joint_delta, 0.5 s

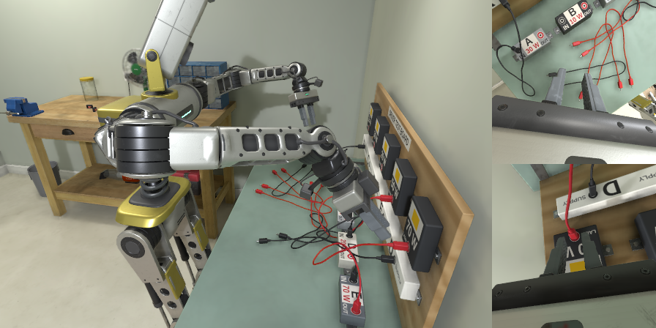R joints 115 46 -119 91 72 -52 -121, 623 -272 1101, 66 -5 -75, 8 100 1, 24. L joints 88 82 -78 98 -76 77 -30, 451 390 1084, 31 -31 -90, -72 -70 0, 27. Torso joints 465. Base. Camera 491 -785 1474, -22 87 -44, 97 24 -3

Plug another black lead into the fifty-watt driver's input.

R520423516495534327712503
